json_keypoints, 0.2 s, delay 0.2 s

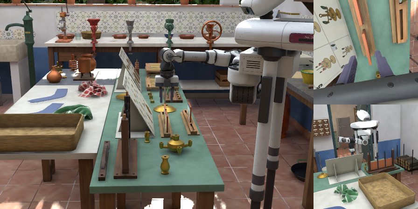R 643 -111 171, 0 0 -100, -88 -48 0, 40. Base. Camera -144 1582 690, 43 -86 -28, -89 -45 1
{"arm": {"points": [643.0, -110.4, 290.7, 669.8, -96.0, 170.8, 617.0, -125.1, 170.7]}, "base": [0.0, 0.0, 0.000]}

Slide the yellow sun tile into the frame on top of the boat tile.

{"arm": {"points": [643.1, -109.5, 267.8, 670.1, -95.2, 147.9, 617.2, -124.3, 147.7]}}
